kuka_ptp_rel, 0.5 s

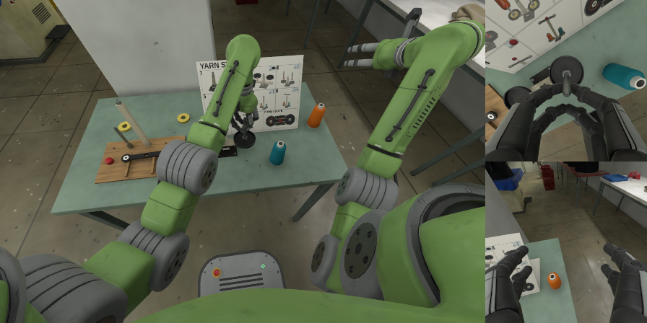R joints 35 4 81 56 51 -103 108, 622 -471 348, 83 -17 -53, -21 -98 -1, 116, tips 18 -66 147, 18 66 147, -18 66 146, -18 -66 147. L joints -29 34 64 14 58 -145 144, 568 -67 161, 0 0 -100, -54 -84 0, 6, tips 19 11 146, 18 -10 146, -18 -5 145, -18 5 145. Torso joints 590. Base. Camera 103 -11 662, 53 -6 -85, -12 -99 0

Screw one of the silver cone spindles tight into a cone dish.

R: PTP_REL {A1 0.07, A2 -0.33, A3 -0.07, A4 0.26, A5 -0.02, A6 0.20, A7 -0.17}
R: GRIP(116.5)
L: PTP_REL {A1 1.46, A2 2.97, A3 -8.08, A4 6.71, A5 2.43, A6 -2.97, A7 -57.20}
L: GRIP(0.0)
SET_torso({t1 1.9})
